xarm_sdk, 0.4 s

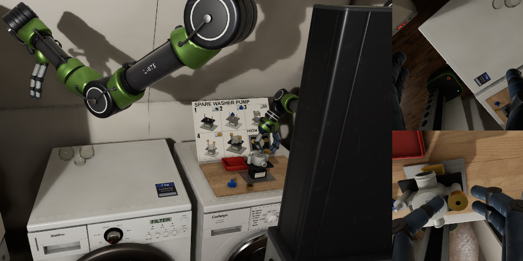R 637 -149 136, 0 -7 -100, 12 -99 7, 36, tips 0 -27 145, 12 25 146, -12 26 147. L 517 680 467, 10 2 -99, 81 -58 7, 126, tips 0 75 145, 12 -74 147, -12 -74 147. Base. Camera -576 375 772, 91 -15 -40, -15 -99 3
right.set_servo_cartesian([637.1, -148.8, 136.4, 175.8, 0.5, 6.6])
right.set_gripper_position(240)
right.move_thumb(0.0, -26.9, 145.4)
right.move_index(11.5, 25.3, 146.4)
right.move_middle(-11.5, 26.2, 146.7)
left.set_servo_cartesian([516.7, 680.0, 466.9, 175.8, -4.1, 55.0])
left.set_gripper_position(850)
left.move_thumb(0.0, 75.2, 145.4)
left.move_index(11.5, -74.1, 146.5)
left.move_middle(-11.5, -74.1, 146.5)
base.move(0.0, 0.0, 0.0)

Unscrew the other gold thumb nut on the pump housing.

right.set_servo_cartesian([639.3, -149.2, 135.4, 177.1, 0.0, -48.1])
right.set_gripper_position(239)
right.move_thumb(0.0, -26.6, 145.1)
right.move_index(11.5, 25.2, 146.4)
right.move_middle(-11.5, 25.6, 146.6)
left.set_servo_cartesian([516.9, 679.9, 466.9, 175.9, -4.1, 55.0])
base.move(0.0, 0.1, 0.0)
